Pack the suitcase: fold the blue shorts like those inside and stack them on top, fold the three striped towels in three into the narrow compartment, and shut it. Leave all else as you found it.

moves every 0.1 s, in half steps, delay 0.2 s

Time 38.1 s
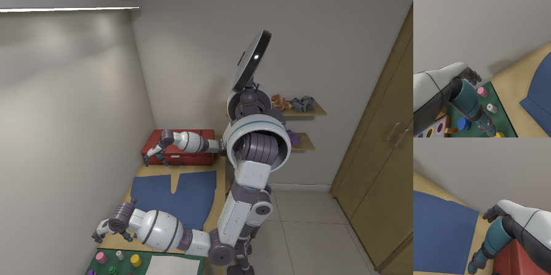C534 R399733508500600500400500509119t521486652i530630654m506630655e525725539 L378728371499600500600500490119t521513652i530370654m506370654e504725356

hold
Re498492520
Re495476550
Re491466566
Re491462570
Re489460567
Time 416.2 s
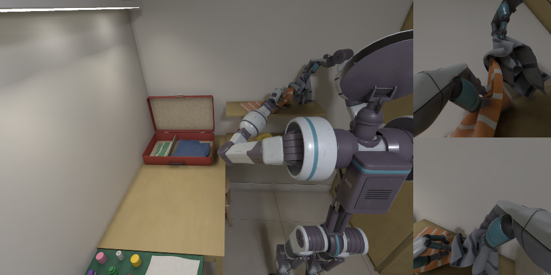C534 R673614591457587522496474596000t521549653i528569656m506569652e724661485 L636656596548556568480582446001t529456654i532432656m506438655e527685470

hold
hold
hold
hold
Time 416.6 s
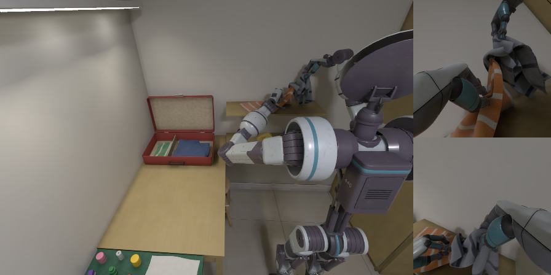C534 R673614591457587522496474596000t521549653i528569656m506569652e724661485 L636656596548556568480582446001t529456654i532432656m506438655e527686470

hold
hold
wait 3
R502506498500500498500 L498496502495498503500
R506516499499500496500 L491490502489498504500
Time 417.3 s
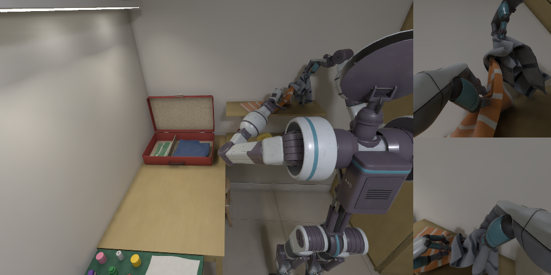C534 R673614591457587522496474596000t521549653i528569656m506569652e724661485 L636656596548556568480582446001t529456654i532432656m506438655e527686470

R511524498497502493500 L487484503482498506500e470438526
R513530499498502491500 L483482502475496509500
R513536499496502489500 L481476504471494510500
R513540499496502489500 L481476504469494511500
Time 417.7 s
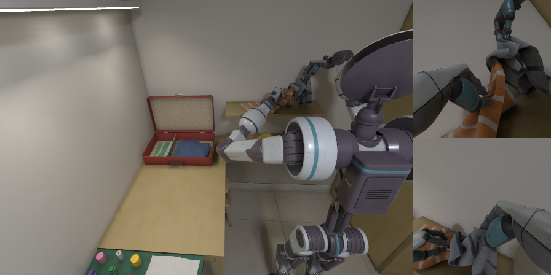C534 R674617591460589522496475597000t521549653i528569656m506569652e725663484 L634655597545562564479577440001t528456654i532433656m506438655e524679473

R515540499496502489500 L480474506469496511500
R515540499497502487500 L478476505469496511500
R513540499497502487500 L478476505469494511500
R513540499497504487500 L478474505469494511500
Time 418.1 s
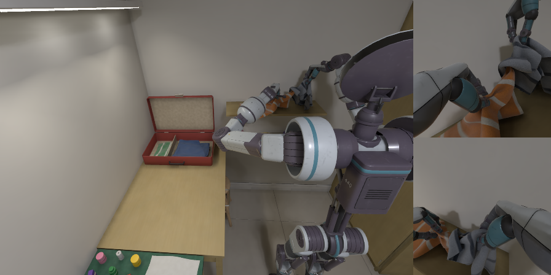C534 R678627590469593520495478597000t521549653i528569656m506569652e728666482 L629650597536580548476558422001t528457654i532433656m506438654e520660481

R515540499497504487500 L480474506469496511500e511436531
R513538499498502489500 L480476506469496511500
R513534499498502489500 L482480506471494510500
R513530499498502491500 L485480505475496509500
